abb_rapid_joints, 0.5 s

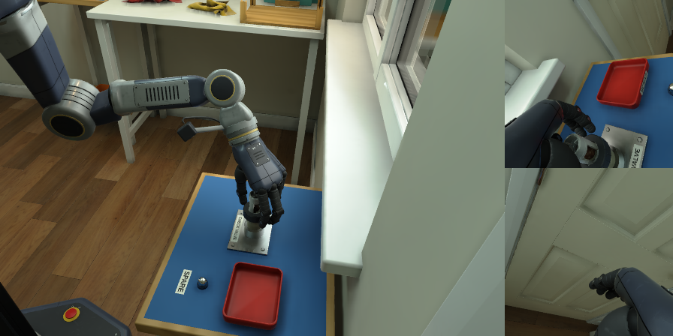R joints 1 34 -9 103 0 -100 8, 533 -162 1025, 0 0 -100, 100 0 0, 96, tips 15 -12 123, 21 106 124, 4 106 125, -13 107 122, -28 104 102. L joints 78 19 -50 86 43 -74 -51, 449 374 828, 0 0 -100, -93 37 0, 55, tips 15 -11 125, 24 -82 126, 7 -82 126, -10 -40 66, -21 -39 59. Torso joints 640. Base. Camera 674 -67 1325, -37 69 -62, 87 49 3
T_ROB_R: MoveAbsJ [1.3,34.0,-8.6,103.4,0.4,-100.4,7.6], vmax, fine, tool0;
T_ROB_R: g_MoveTo 96.0;
T_ROB_R: Set_thumb [14.9,-12.0,123.1];
T_ROB_R: Set_index [21.1,105.6,124.2];
T_ROB_R: Set_middle [3.9,106.3,125.3];
T_ROB_R: Set_ring [-12.5,106.7,121.6];
T_ROB_R: Set_little [-28.2,104.3,102.2];
T_ROB_L: MoveAbsJ [77.8,19.3,-50.0,86.1,42.9,-73.9,-51.0], vmax, fine, tool0;
T_ROB_L: g_MoveTo 55.4;
T_ROB_L: Set_thumb [14.9,-11.5,124.6];
T_ROB_L: Set_index [24.2,-81.6,125.9];
T_ROB_L: Set_middle [6.6,-82.1,125.7];
T_ROB_L: Set_ring [-9.9,-40.2,65.8];
T_ROB_L: Set_little [-21.3,-38.9,59.3];
Set_torso [639.6];
Set_base [0.0,0.0,0.0];

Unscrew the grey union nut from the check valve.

T_ROB_L: MoveAbsJ [62.8,42.9,-52.3,57.7,69.1,-94.1,-99.8], vmax, fine, tool0;
T_ROB_L: g_MoveTo 55.5;
T_ROB_L: Set_thumb [14.8,-11.6,124.6];
T_ROB_L: Set_index [24.2,-82.0,126.1];
T_ROB_L: Set_middle [6.6,-82.8,125.7];
T_ROB_L: Set_ring [-10.0,-40.3,65.6];
T_ROB_L: Set_little [-21.1,-38.8,59.3];
Set_base [0.0,0.1,0.0];
